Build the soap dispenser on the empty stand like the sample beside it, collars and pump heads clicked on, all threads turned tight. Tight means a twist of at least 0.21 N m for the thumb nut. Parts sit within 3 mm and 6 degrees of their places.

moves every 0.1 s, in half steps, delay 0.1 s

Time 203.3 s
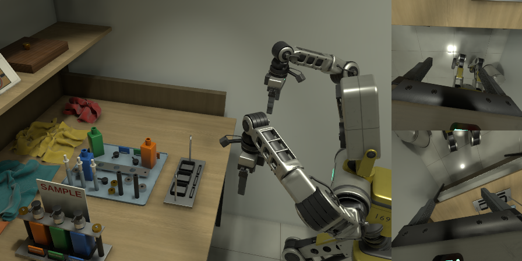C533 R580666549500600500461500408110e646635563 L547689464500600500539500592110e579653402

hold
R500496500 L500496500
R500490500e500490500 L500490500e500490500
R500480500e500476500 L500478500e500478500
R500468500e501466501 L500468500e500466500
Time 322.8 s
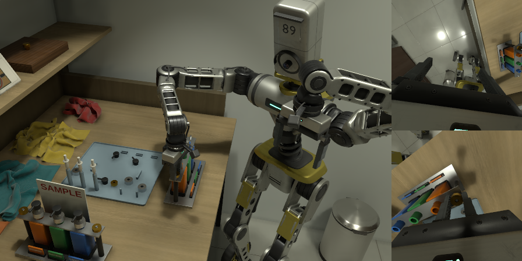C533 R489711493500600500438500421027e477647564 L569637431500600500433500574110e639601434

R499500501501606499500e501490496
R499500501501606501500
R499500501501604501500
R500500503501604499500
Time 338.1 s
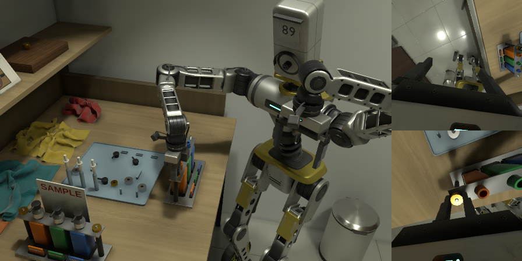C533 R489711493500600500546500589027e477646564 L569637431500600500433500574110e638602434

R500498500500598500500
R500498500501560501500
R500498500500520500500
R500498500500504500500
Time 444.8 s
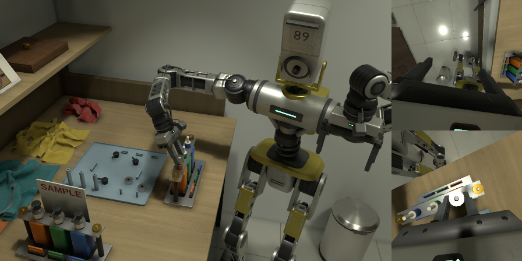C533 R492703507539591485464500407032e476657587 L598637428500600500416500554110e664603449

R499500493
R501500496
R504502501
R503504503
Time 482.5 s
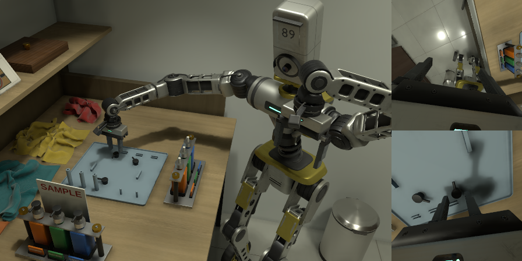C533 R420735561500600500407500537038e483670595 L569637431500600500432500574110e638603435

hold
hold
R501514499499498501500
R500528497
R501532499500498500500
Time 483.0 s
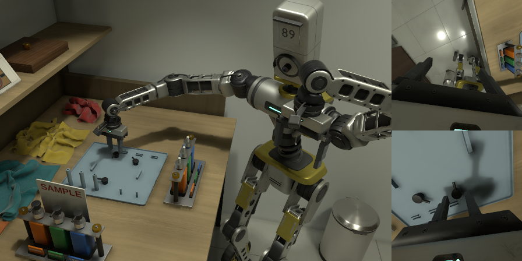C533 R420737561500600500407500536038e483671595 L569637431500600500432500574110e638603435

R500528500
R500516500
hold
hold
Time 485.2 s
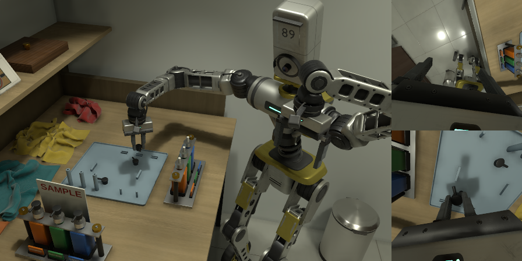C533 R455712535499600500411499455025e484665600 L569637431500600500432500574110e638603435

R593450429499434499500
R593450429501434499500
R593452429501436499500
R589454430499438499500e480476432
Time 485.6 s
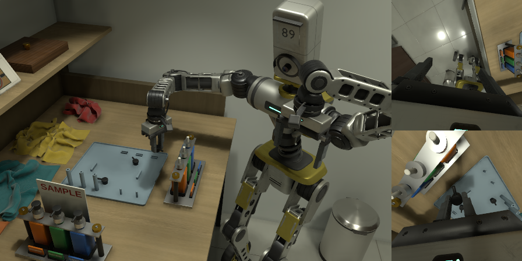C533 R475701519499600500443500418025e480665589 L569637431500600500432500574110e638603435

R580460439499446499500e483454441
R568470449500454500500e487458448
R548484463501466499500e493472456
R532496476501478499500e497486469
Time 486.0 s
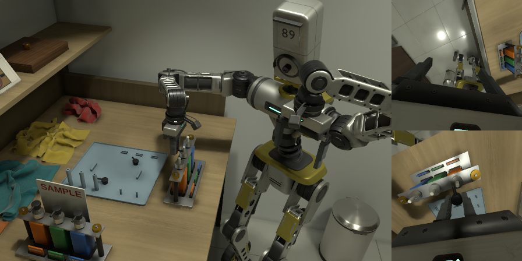C533 R491694507499600500477500403025e477657577 L569636431500600500432500574110e638604435

R517502489499490499500
R506506497
hold
R499502499500500500500
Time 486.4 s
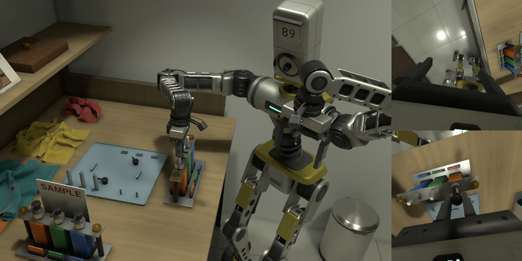C533 R492695507500600500480500402025e477657575 L569637431500600500432500574110e638603434

hold
R500500500
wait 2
R500502500
R500506500500498500500
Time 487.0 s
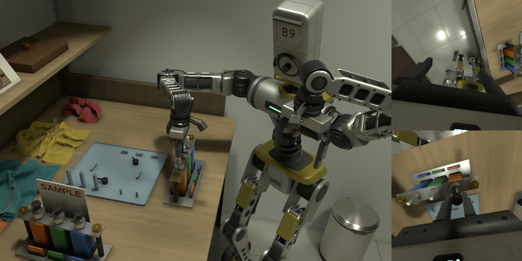C533 R492695506500600500480500402025e477657575 L569637431500600500432500574110e638603434

R500510503
R500512503501498499500
R500512500
R500512500
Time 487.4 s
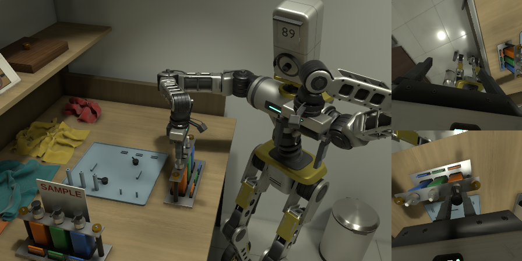C533 R492698507500600500482500402025e477658575 L569637431500600500432500574110e638603435

R500512500
R500512500
R500510500
R500508500500500500500
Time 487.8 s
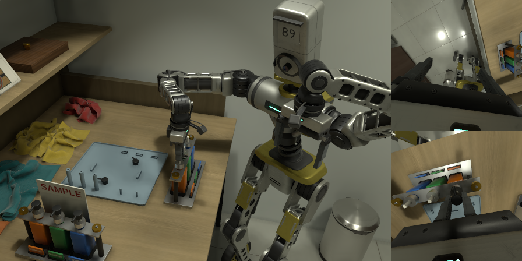C533 R492699507500600500482500402025e477658576 L569637431500600500432500574110e638603435

hold
R500500500
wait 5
R500502500
R500506500
R500512500
R500522500
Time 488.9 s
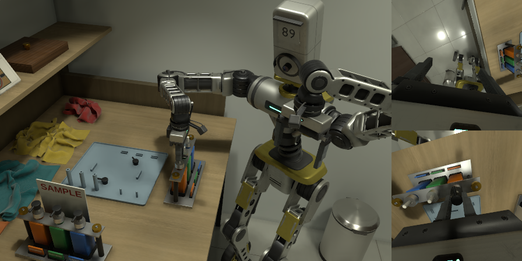C533 R492700507500600500481500402025e477659576 L570636431500600500432500574110e638603435

R501530499
R500534500
R500534500
hold
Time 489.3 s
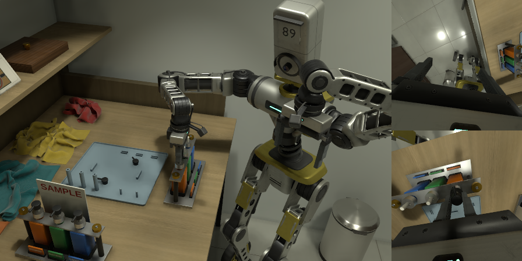C533 R492701507499600499481499402025e477659576 L570636432500600500432500574110e638603434

hold
hold
R500514500
R500498500
R500494500
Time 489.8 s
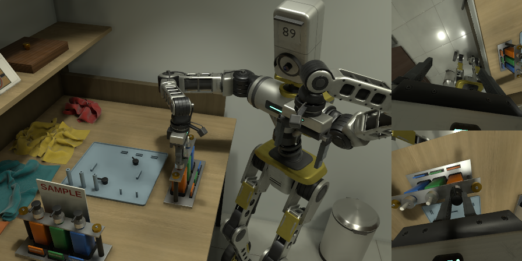C533 R492701507500600500481500402025e477659576 L570637431500600500432500574110e638603434

hold
hold
hold
hold
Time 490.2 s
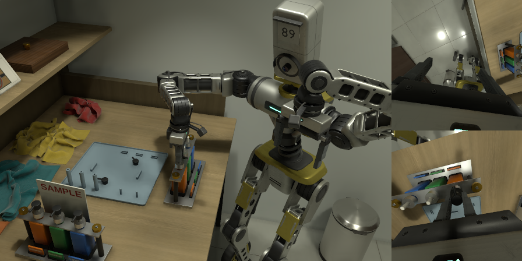C533 R492701507500600500481500402025e477659576 L569636431500600500432500574110e638603435

R500500500
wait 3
R500500500500500500511
hold
hold
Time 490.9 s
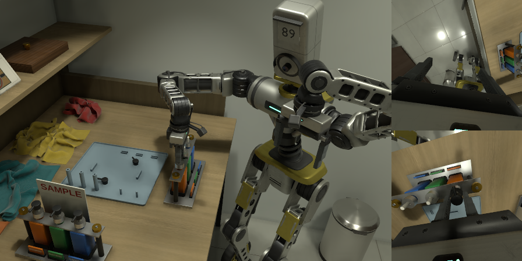C533 R492701507500600500481500402036e477659576 L569636431500600500432500574110e638603435

hold
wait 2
R500486500
R499468501
R493458507500504500500
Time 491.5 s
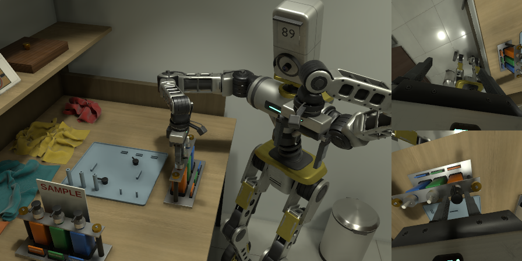C533 R492696507500600500481500402036e477658576 L569637431500600500432500574110e638603434

R482458516500508500500e500472514
R466468529500514500500e502470535
R452488543500522500500e505486549
R438522554500528500500e512504565
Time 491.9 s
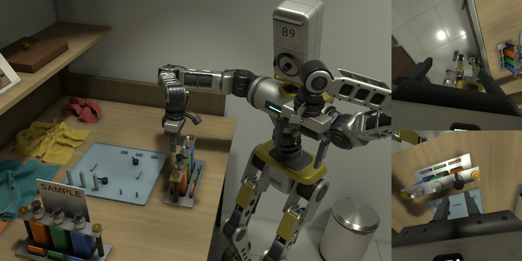C533 R485691513500600500471500404036e478653582 L569636431500600500432500574110e638603434

R428552561500532500500
R424568566500534500500
R424576566501534501500
R426578564501534501500
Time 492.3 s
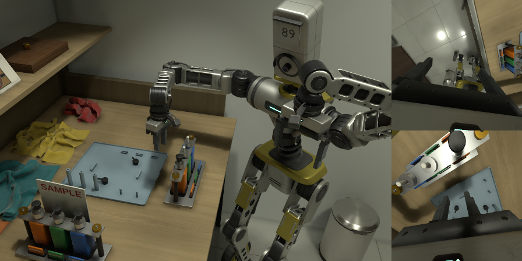C533 R469705527500600500448500415036e482657597 L569636431500600500432500574110e638603435

R426578564499534501500
R426578564499534501500
R428576564500532500500
R435570557501528501500
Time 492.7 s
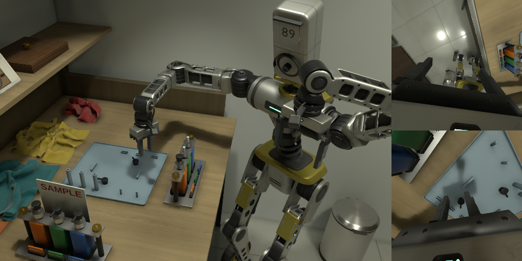C533 R451724543500600500426500433036e485660605 L569636431500600500432500574110e638603435

R445562547501524501500
R461550534499518501500
R475538520499512501500
R487522510
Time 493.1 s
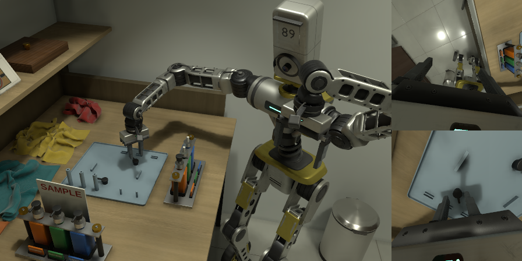C533 R443734549500600500418500442036e486663605 L569636431500600500432500574110e638603435

R497512503
R500504500
hold
hold
hold
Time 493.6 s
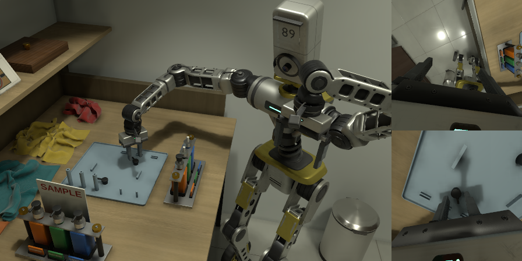C533 R443735549500600500418500442036e486663605 L569637431500600500432500574110e638603435

hold
R500506500500502500500
R501512501500504500500
R503524500501504499500
R503532500501504499500
R500528500
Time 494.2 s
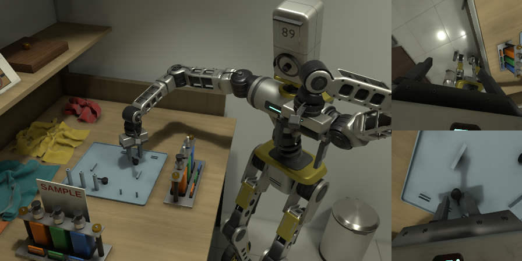C533 R443740549500600500417501445036e486665604 L569637431500600500432500574110e638603435

R500516500
R500508500
R500502500
hold
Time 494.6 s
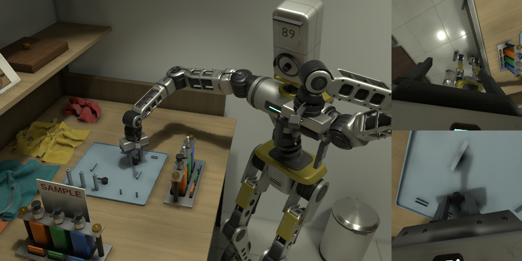C533 R443742549500600500417500445036e485665603 L569637431500600500432500574110e638603435

R500500500500500500481
hold
hold
hold
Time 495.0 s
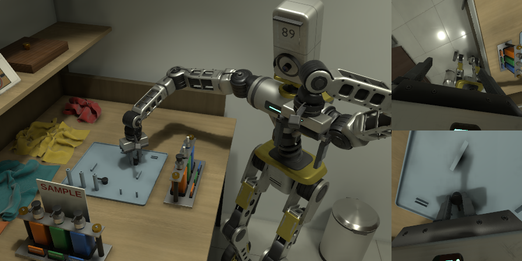C533 R443742549500600500417500445025e485665603 L569637431500600500432500574110e638603435

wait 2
R501488499
R504474499500504500500
R513456496500516500500
R524444487500532500500
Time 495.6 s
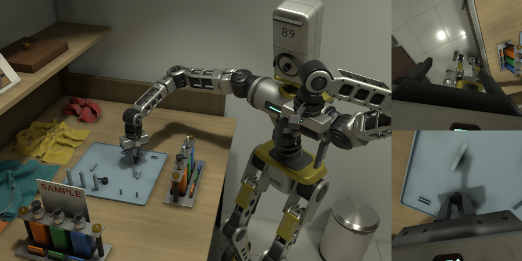C533 R445735548500600500412500452025e486664605 L569637431500600500432500574110e638603435

R539436480500552500500
R554432474500570500500e504478513
R566432467500586500500e501478507
R573436463500596500500
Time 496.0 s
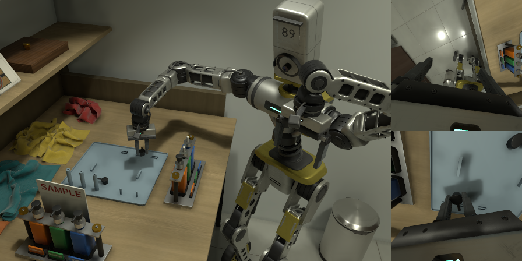C533 R458720542499600500400499507025e487659608 L569637431500600500432500574110e638603435

R578440461499600499500
R578440461499602499500
R576442463501602499500
R573442463501600499500
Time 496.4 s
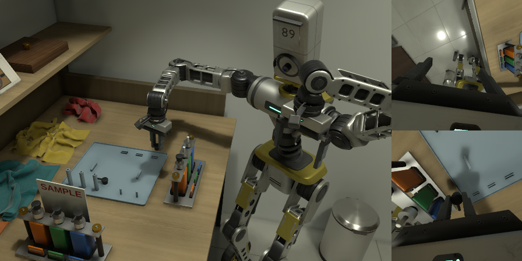C533 R475707534500600500432499574025e486658605 L569637431500600500432500574110e638603435

R572446464499598499500
R572448464499596499500e483486466
R566456467501588499500
R558468470501576499500
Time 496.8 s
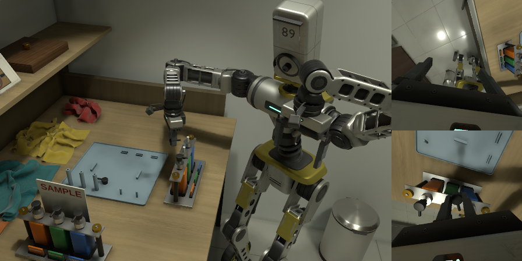C533 R490696526500600500494500600025e482655598 L569636431500600500432500574110e638603434

R544484478500558500500
R530494487500540500500
R516502493499522499500
R504506496499510499500
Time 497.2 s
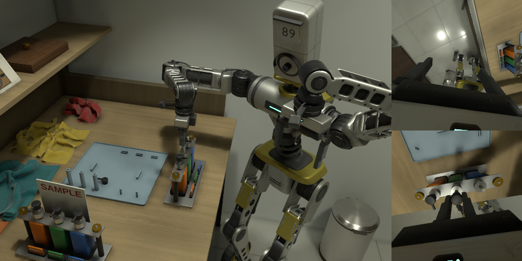C533 R495695524500600500519500598025e480655593 L569637431500600500432500574110e638603434

hold
hold
R500500500
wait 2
R500502500
R503506500500498500500
R506508500
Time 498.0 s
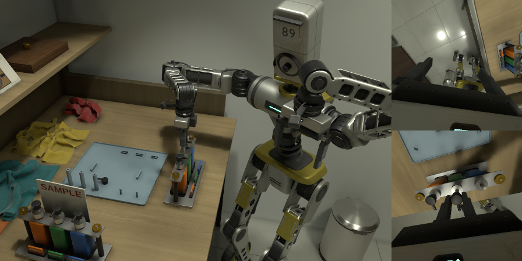C533 R495696523500600500520500598025e480655593 L569637431500600500432500574110e638603434

R504510501
R501512501
R500512500
R500510500
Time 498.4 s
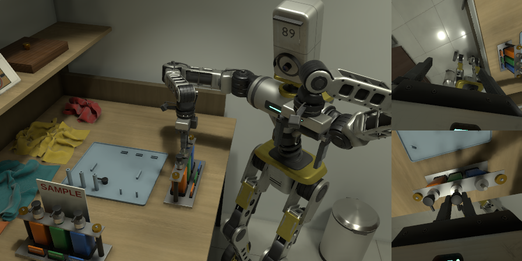C533 R496699524500600500519500598025e480656593 L569637431500600500432500574110e638603434

R500510500
R500510500
hold
R500508500
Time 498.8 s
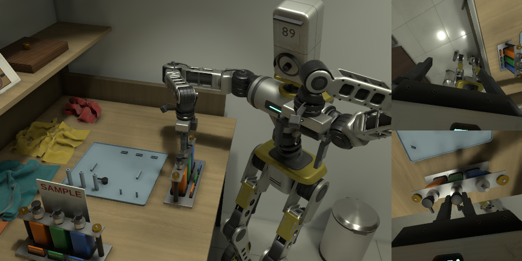C533 R496700524500600500519500598025e480656593 L569637431500600500432500574110e638603434

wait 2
R500510500
R500516500
R500524500
R501530501
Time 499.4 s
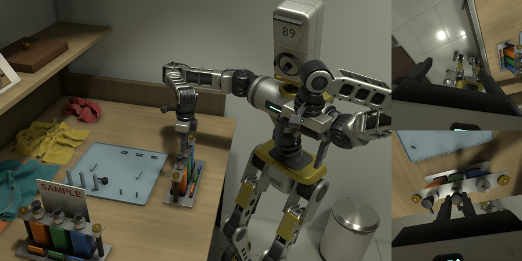C533 R496701523500600499519501598025e480657593 L570636431500600500432500574110e638603434

R501530501
R500530500
R500532500
hold
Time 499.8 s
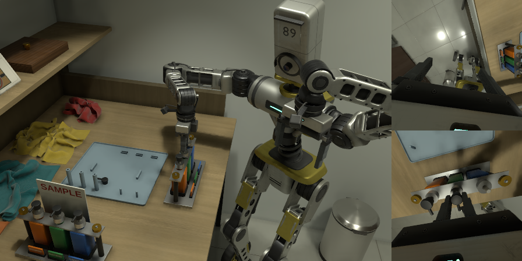C533 R496701523499600499519501598025e481657594 L570637432500600500432500574110e638603434

hold
hold
R501512501
R501496501
R501494501
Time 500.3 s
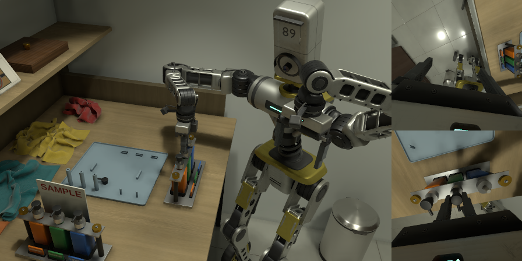C533 R496701524500600500519500598025e481657593 L569637431500600500432500574110e638603434

R500494500
hold
hold
hold
R500500500
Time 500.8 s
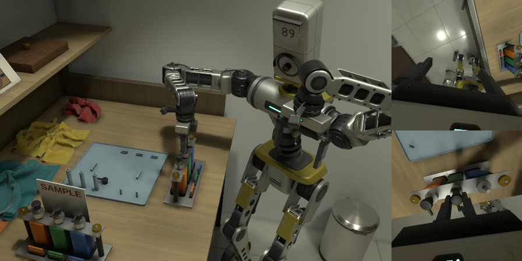C533 R496701524501600500519500598025e480657593 L569636431500600500432500574110e638603435

hold
hold
hold
R500500500500500500511
hold
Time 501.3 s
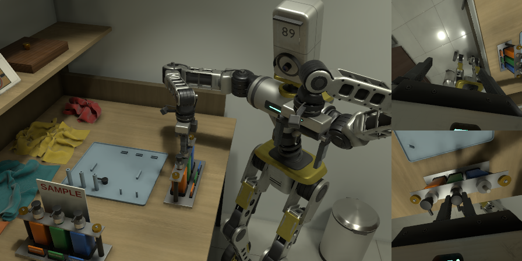C533 R496701524500600500519500598036e480657593 L569636431500600500432500574110e638603434

hold
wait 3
R501484501
R499468501501498501500
R487458499
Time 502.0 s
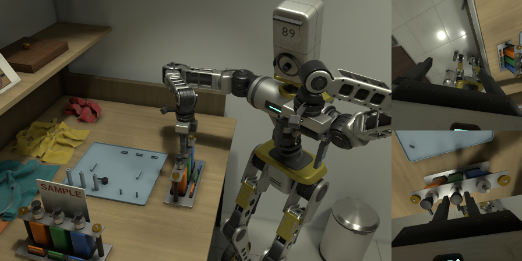C533 R496698524500600500519500598036e480656593 L569636431500600500432500574110e638603434

R472458497500498503500
R449468495501496504500
R428484493501494507500
R404510492500494508500
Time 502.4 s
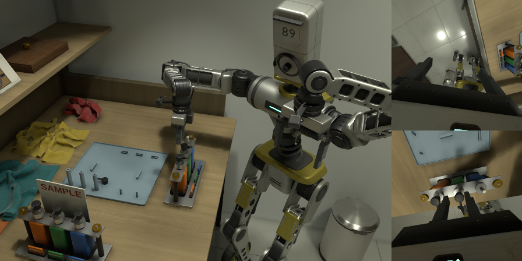C533 R487691523497600501516500599036e480654592 L569636431500600500432500574110e638603434

R390534492501492510500
R384548492503492511500
R383554491502492513500
R381554492500490511500
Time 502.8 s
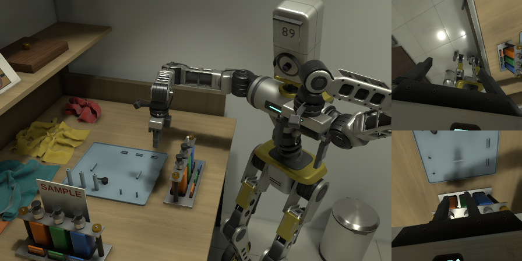C533 R464698521490600502511499599036e479657590 L569637431500600500432500574110e638603434

R381554492500490511500
R381554490499492513500
R384556490499492513500
R392562492500492511500
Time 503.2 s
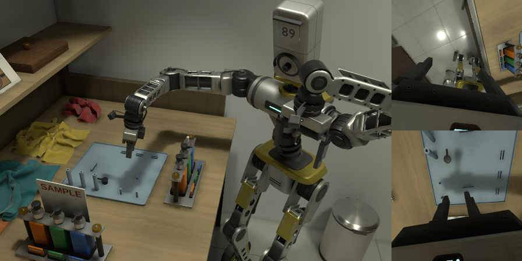C533 R438710519483599501504500600036e478661582 L569637431500600500432500574110e638603434

R405566494500492511500
R426570492500494508500
R449570495501496507500
R472562497500498506500
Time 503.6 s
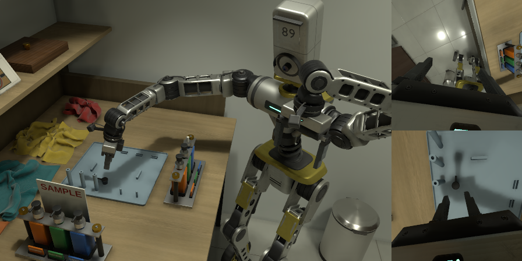C533 R419724518477597501499499600036e478666572 L569637431500600500432500574110e638603434

R489550497
R497532500
R500516500
hold
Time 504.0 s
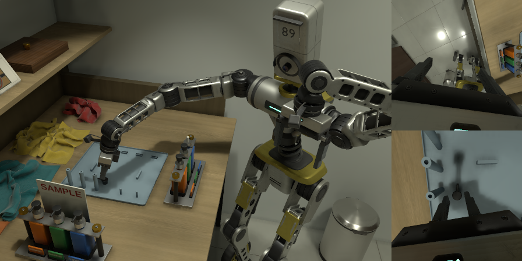C533 R416734518475597500499499600036e478669570 L569637431500600500432500574110e638603434

R501502499
hold
hold
hold
R500506497499502499500
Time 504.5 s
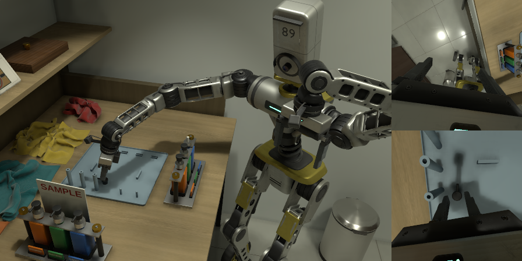C533 R417734518475597500499499600036e478670570 L569637431500600500432500574110e638603434

R500514497499504499500
R501526499500506500500
R500532500500506500500
R500528500
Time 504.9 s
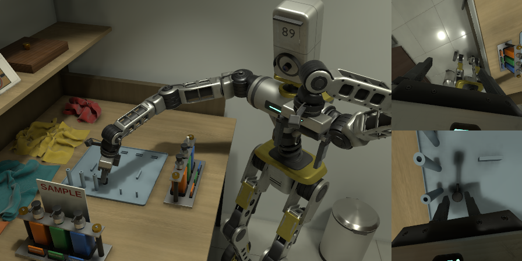C533 R417740517476597501503500600036e479672568 L569637431500600500432500574110e638603434

R500518500
hold
hold
R500500500500500500481
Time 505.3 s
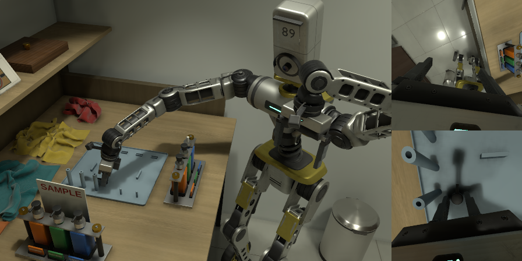C533 R417741517476597501503500600036e479673567 L569637431500600500432500574110e638603434

hold
hold
hold
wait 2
R500486500
